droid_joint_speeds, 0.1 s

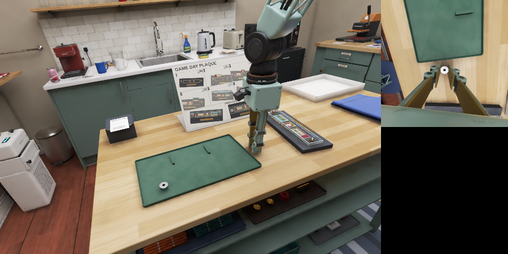R joints -16 54 97 0 29 -60, 819 222 30, 0 0 -100, 97 -26 0, 25. Torso joints 225. Camera 331 615 464, 83 -26 -50, -34 -94 -9

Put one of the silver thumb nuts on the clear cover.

[0.03, -0.21, 0.08, 0.00, 0.11, -0.64, 0.91, 0.000]
